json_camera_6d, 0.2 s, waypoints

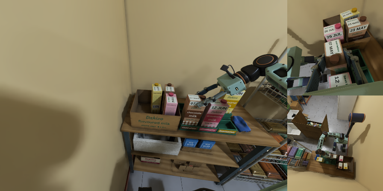R 295 23 549, -72 52 46, 11 -57 81, 58. Base. Head 4 35. Camera 552, 0 -81 -58
{"arm": {"position": [0.295, 0.023, 0.549], "rotation": [-0.685, -0.637, -0.354, 0.109, -0.570, 0.814], "gripper": 0.058}, "base": [0.000, 0.000, 0.000], "head": [0.063, 0.619]}

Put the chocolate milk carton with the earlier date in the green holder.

{"arm": {"position": [0.295, 0.026, 0.549], "rotation": [-0.681, -0.639, -0.357, 0.109, -0.571, 0.814], "gripper": 0.049}, "base": [0.000, 0.000, 0.000], "head": [0.063, 0.619]}
